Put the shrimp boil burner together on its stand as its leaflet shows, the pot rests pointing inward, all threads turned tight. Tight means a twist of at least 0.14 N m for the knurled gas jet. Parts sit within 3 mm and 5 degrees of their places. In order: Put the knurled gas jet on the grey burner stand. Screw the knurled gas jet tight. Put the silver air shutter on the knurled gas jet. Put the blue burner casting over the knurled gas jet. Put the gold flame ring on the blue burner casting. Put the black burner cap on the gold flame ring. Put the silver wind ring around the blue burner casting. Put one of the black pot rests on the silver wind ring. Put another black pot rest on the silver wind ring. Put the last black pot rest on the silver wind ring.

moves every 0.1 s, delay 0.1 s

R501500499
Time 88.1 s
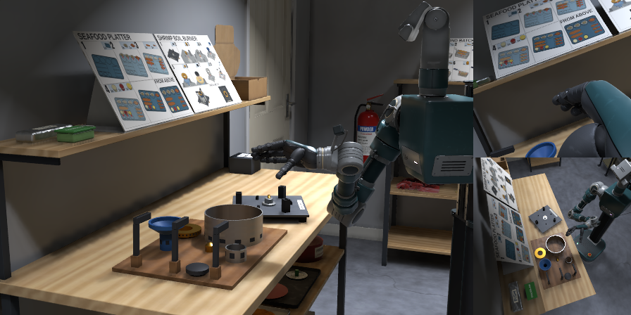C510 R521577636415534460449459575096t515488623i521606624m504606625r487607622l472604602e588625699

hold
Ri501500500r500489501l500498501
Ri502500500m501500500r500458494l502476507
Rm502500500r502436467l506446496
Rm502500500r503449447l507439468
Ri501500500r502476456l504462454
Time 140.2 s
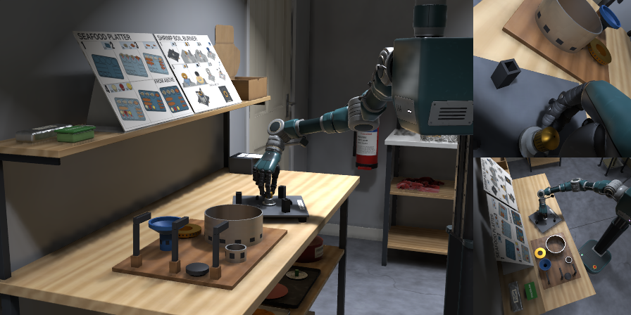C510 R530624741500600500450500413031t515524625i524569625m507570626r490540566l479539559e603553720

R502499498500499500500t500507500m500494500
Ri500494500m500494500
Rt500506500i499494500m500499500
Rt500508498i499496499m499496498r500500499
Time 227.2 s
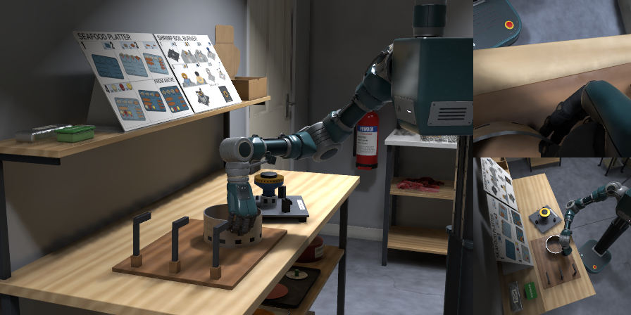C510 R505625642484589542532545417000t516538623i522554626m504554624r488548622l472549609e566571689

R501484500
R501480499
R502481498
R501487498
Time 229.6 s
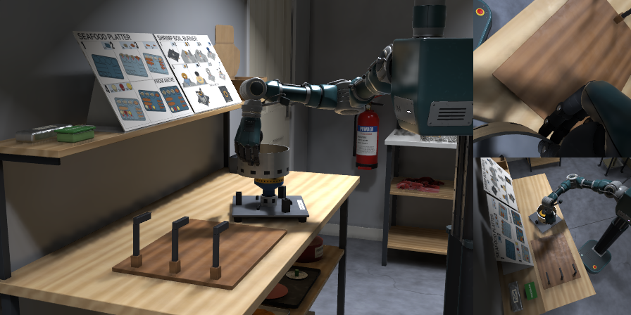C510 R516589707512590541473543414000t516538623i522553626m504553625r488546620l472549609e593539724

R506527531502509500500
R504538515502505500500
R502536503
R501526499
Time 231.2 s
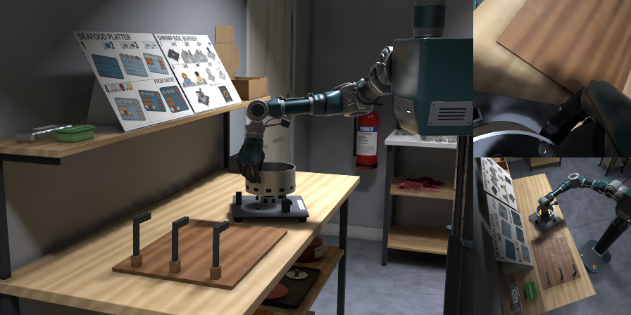C510 R519607722517590539461543418000t515537623i520552625m504552625r489544620l472549609e598542724

R500502499
R498509501501500501500
R498516501
R499520500
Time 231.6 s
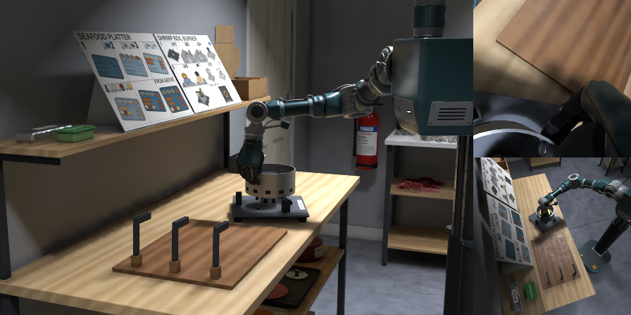C510 R518610722516591539461542418000t515537623i519553625m504552625r489545620l472549609e597544723

R500518498
R501514499
R502510499
R502508499
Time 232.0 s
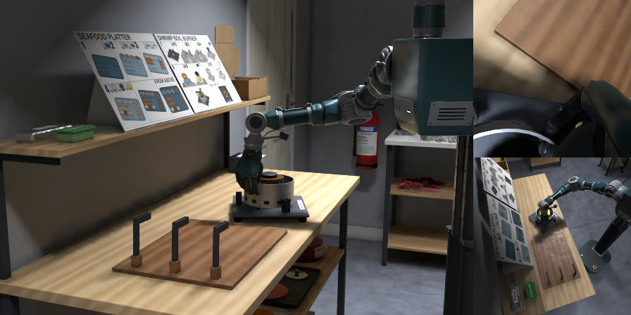C510 R518618722516591538461542418000t515537623i519553625m504552625r489545620l472549609e596549721

R501505499
hold
R501500499
hold
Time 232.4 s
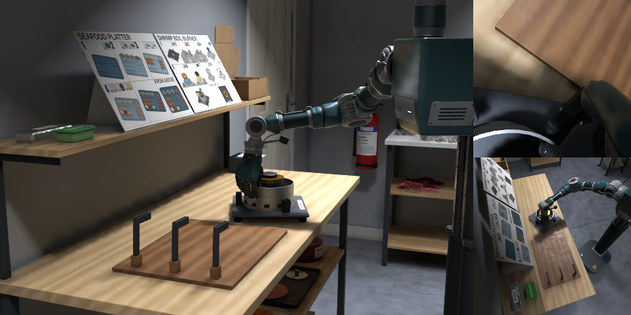C510 R518621722516591539461542418000t515537623i519552625m504552624r489545620l472549609e596550720

hold
R501501499500500500500t500509497i501494498m501498499
Rt499500500i500500501m500500501
Rt500499500i500501500m500501500r500501500l500501500
R502501499501499500500t500499500i499502500m499502500r500502500l500502500
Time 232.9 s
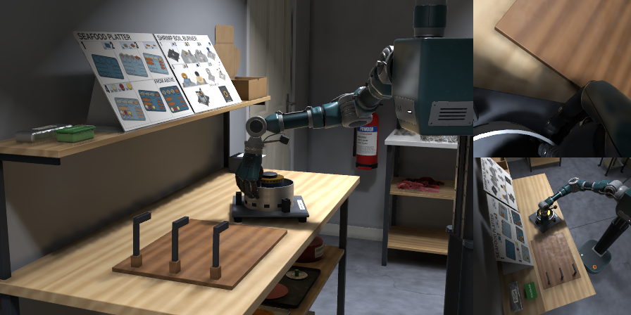C510 R518621722516591538461541418002t515535624i519553626m504552625r489545620l472549609e596550720

Rt500499500i499502499m500503500r500503500l500503500
Rt500498500i499505500m500504500r500504500l500504500
Rt500491500i500515499m500512500r500514501l499511500
Rt501489500i501518498m500511500r500512501l500515500
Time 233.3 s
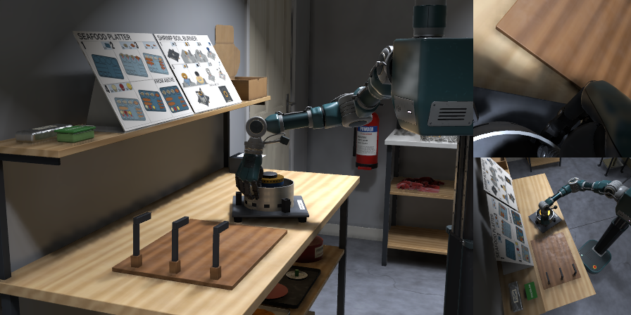C510 R518621722515591539461541418007t514533624i518553626m504555625r489549620l472553609e596550720

R501499499t501493501i503513498m500509501r499514501l500511500
Rt500499501i502505500r499509501l500508500
Rt500503501i502499501l501504500
Rt500503500
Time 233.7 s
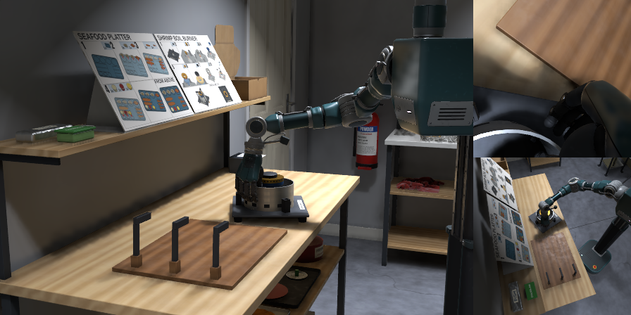C510 R518621722515591539461542418027t515525625i520569625m504566625r488565621l472567609e596550720

R501491499t500497500i500503500m500505500r500506500l501506500
R501477499
R493471497499502500500
R479474493498506500500
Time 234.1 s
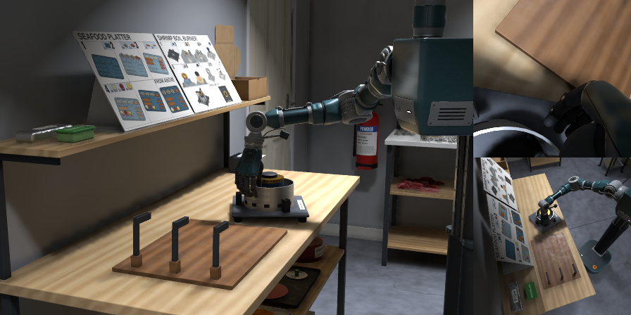C510 R517615722515591539461542418032t515523625i521570626m504570625r488571622l473573609e596548722

R464482488497510501500
R454489483497513502500
R450493479496515502500
R451493475496516502500
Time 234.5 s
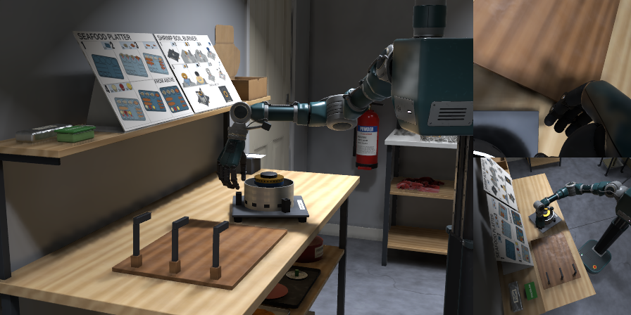C510 R501609716520593531448537423033t515523625i521571626m504571625r488572622l473573609e585552717

R453494473496517503500
R455494470497517504500
R457494468497517504500
R459494465497518504500
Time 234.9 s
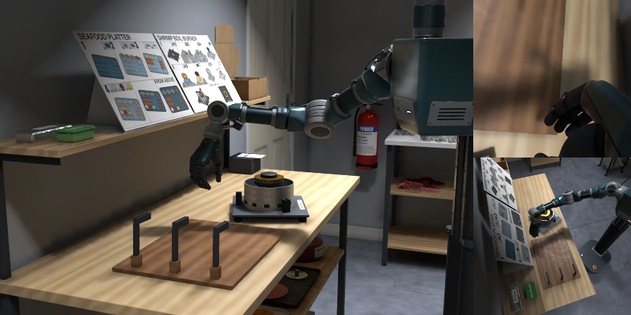C510 R480606704523595520429531437033t515523625i521571626m504571625r488572622l473573609e567555705

R461494462496518504500
R463494460497518505500
R466494458497518505500
R469494456497518505500
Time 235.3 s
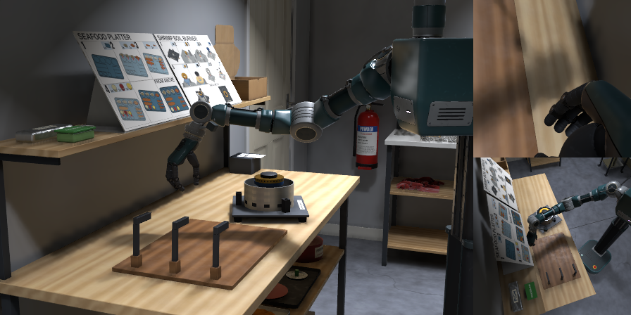C510 R462604687522597509413524457033t515523625i521571626m504571625r488572622l473573609e555556694

R472495454498518505500
R474495452498518505500
R477494450498518506500
R480494449498518506500
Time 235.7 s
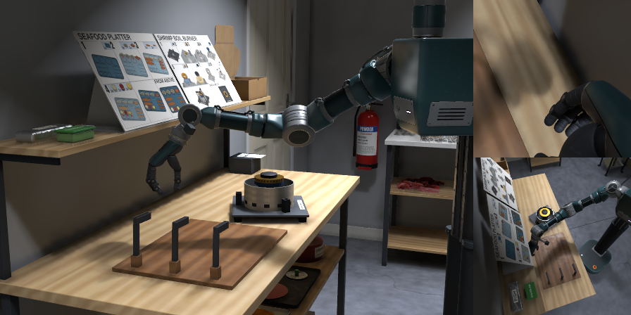C510 R449602667517599500403516482033t515523625i521571626m504571625r488572622l473573609e547558682

R484495447499517505500
R486494446499517505500
R489494445499517505500
R492495445500516505500
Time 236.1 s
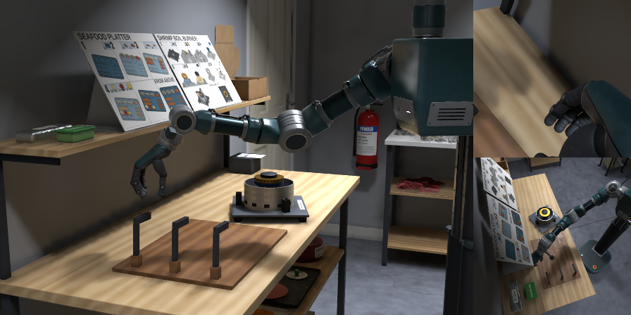C510 R442600644508600495401509508033t515523625i521571626m504571625r488572622l473573609e542560668

R496495445500516505500
R499496445500515504500
R501496452500512503500
R503497464500509503500
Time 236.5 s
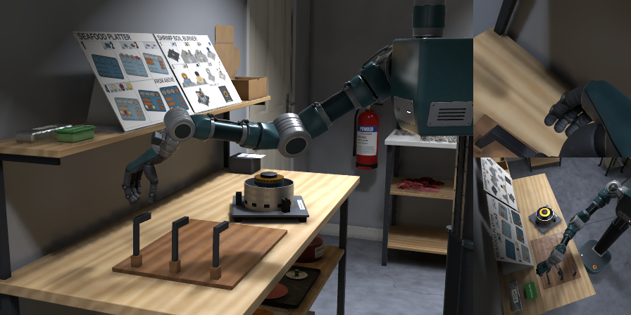C510 R439599620501600494405502530033t515523625i521571626m504571625r488572622l473573609e539560652

R503498478501506502500
hold
R502499498
hold
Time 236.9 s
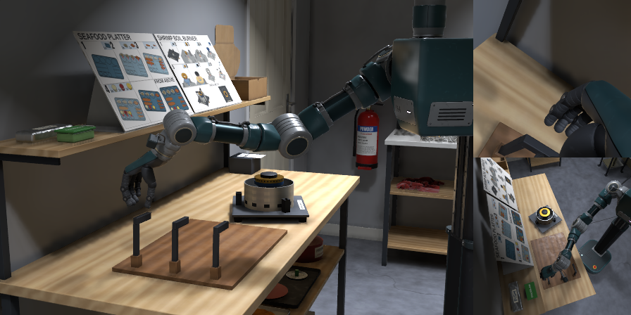C510 R440598612498600495407500537033t515523625i521571626m504571625r488572622l473573609e538559644

hold
R501499499
R501501499
R500509499499500500500
R500517499499499499500
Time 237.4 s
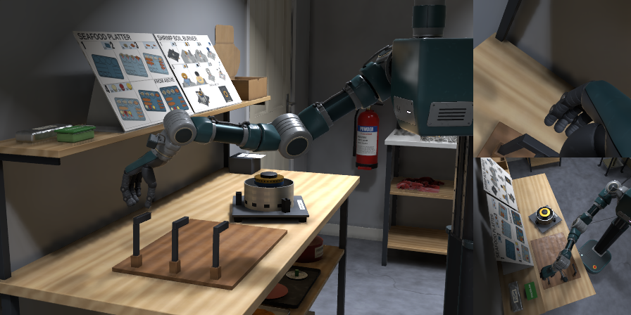C510 R440598613498600495407500537033t515523625i521571626m504571625r488572622l473573609e538559644

R500518499
R500515498
R501513498
R502510499
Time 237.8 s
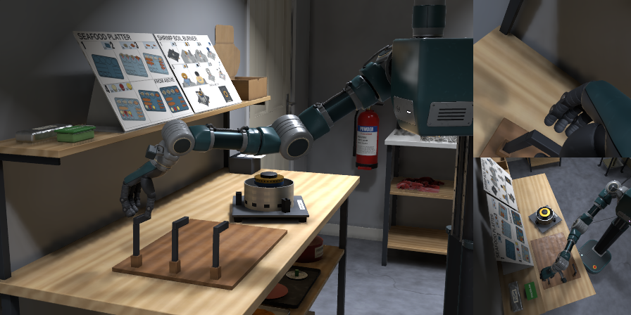C510 R439606612499600494407501536033t515523625i521571626m504571625r488572622l473573609e539560643

R502505499
hold
R501500499
Rt500505500i500497500m500497500r500497500l500498500
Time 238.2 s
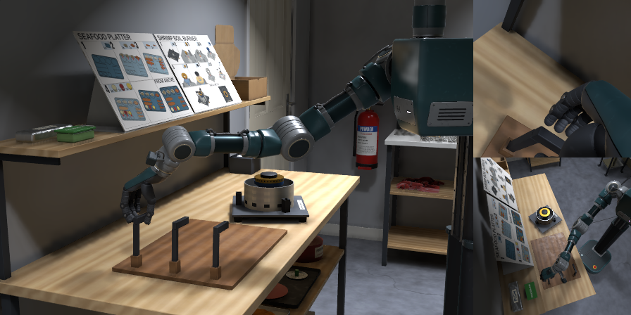C510 R439609612499600494407501536033t515523625i521571626m504571625r488572622l473573609e539561642

Rt500507500i500494500m500495500r500495500l500496500
Rt500507500m500495500r500495500l500496500
Rt500506500i500494500m500495500r500495500l500495500
Rt500505500i500494500m500495500r500495500l500495500
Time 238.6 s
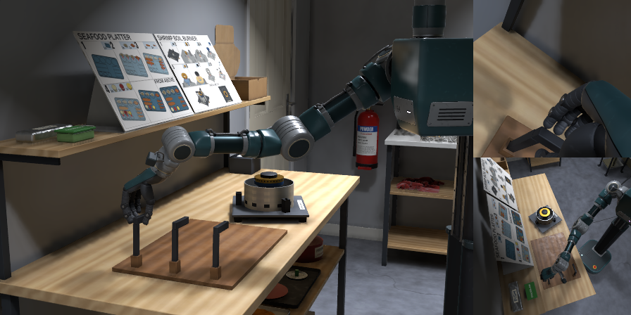C510 R439609612499600494407501536023t515529625i521566626m504567625r488568622l473570609e539561642

Rt500505500i500494500m500495500r500495500l500495500
Rt500505500i500494500m500495500r500495500l500494500
Rt500505500i500494500m500494500r500495500l500494500
Rt500501500m500494500r500495500l500494500
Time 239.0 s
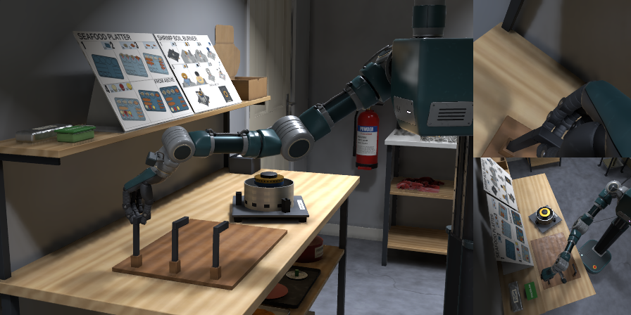C510 R439609612499600494407501536011t515534625i521560626m504561626r488562622l472564609e539561642

Ri500499499m500497499r500495500l500494500
Rt501511497i500494498r500493500l500494500
Rt502520493i500492497m501498498
Rt502525490i500489496m501496498r500497499
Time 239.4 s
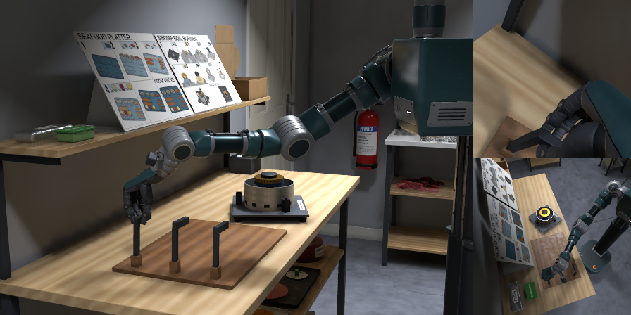C510 R439609612499600494407501536009t515533625i521557626m504557625r487556622l472556610e539561642

Rt502524491i499489496r501495498l501498499
R502497500t502522491r501494497
R502489500r501495498
R502479501e496493505
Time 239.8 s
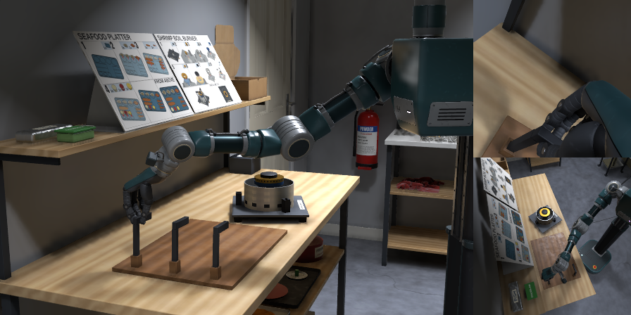C510 R439609612499600494407501536007t516535625i521557626m504557625r487556623l473554609e539561642

R501472501t501522492i499488495l499500500
R502475501
R502485500
R501493499t500520492i500486495l501500500
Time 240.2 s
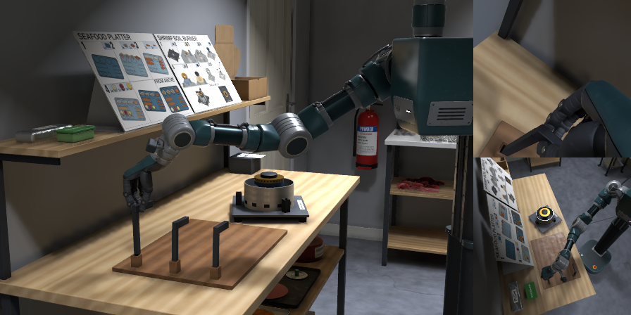C510 R439600613499600494407501536007t516536625i520559626m504557625r488555622l472553609e538559645

hold
hold
R508495510500503500500
R515491523500506500500
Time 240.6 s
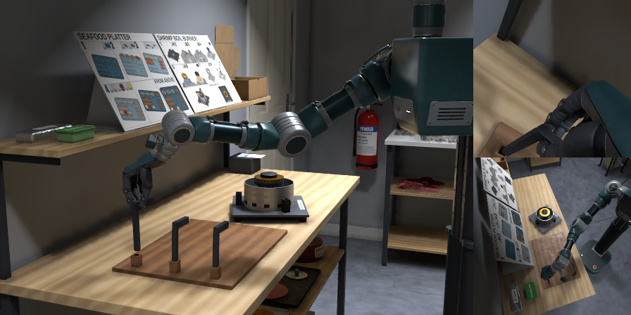C510 R439599613499600494407501536007t516536625i521559626m504557625r488555622l473554609e538558645

R521489536500509500500
R525490544500511500500
R527492547501513500500
R528492547501513500500t499520492
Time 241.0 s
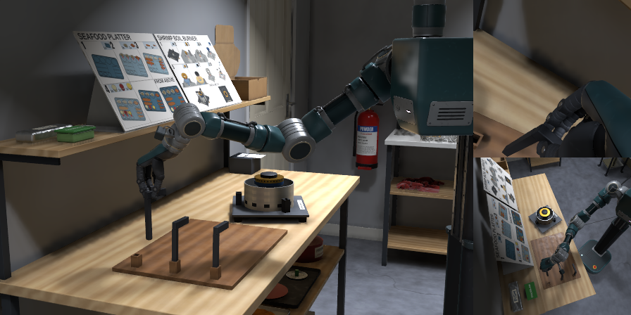C510 R447595627498600494412501547007t516536625i521559626m504557625r488555622l473553609e543565656

R527492547501513500500e517509532
R527493548501513500500e517506532
R527494549500512499500
R528494548500512499500
